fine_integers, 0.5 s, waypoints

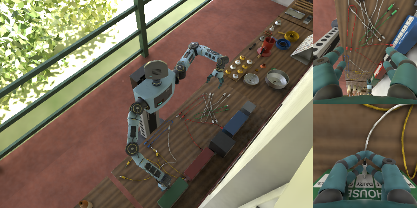R 506 -417 850, -9 0 -100, -2 100 0, 0, tips 19 -4 131, 19 6 132, -19 10 130, -19 -11 131. L 298 409 1136, 4 -26 -96, 99 17 0, 88, tips 19 52 131, 19 -52 131, -19 -52 131, -19 52 131. Base. Camera 775 -660 2594, -40 35 -85, 71 70 -5
50565,-41689,85001,364,-30532,14,0,1862,-372,13113,1857,605,13230,-1857,980,13014,-1857,-1092,13069,29773,40923,113604,18846,22416,-2558,8771,1888,5193,13143,1857,-5198,13146,-1857,-5238,13084,-1857,5185,13104,0,0,0

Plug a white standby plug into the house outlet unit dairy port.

51131,-41696,85001,363,-30671,-15,0,1860,1568,11983,1857,-2378,11308,-1857,-1587,11559,-1857,1531,11631,29752,40919,113615,18839,22410,-2567,8816,1884,5137,13107,1857,-5210,13146,-1857,-5327,13028,-1857,5200,13102,3,-4,-4
